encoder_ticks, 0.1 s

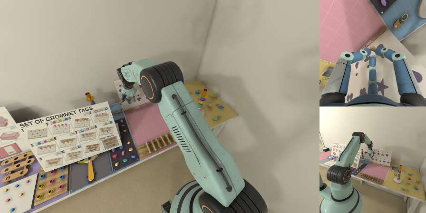R joints -9 48 66 -4 47 -6, 684 102 973, 24 1 -97, 93 30 23, 13, tips 0 -13 147, 13 7 147, -14 8 146. Torso joints 310. Base. Head -25 47. Camera 42 176 1562, 62 -29 -73, -42 -91 0
1944,2596,2794,2007,2588,1977,13,0,-13,147,13,7,147,-14,8,146,310,0,0,2048,1764,2583

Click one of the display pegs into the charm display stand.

1943,2598,2792,2007,2587,1978,5,0,-8,147,9,5,147,-10,6,146,310,0,0,2048,1764,2583
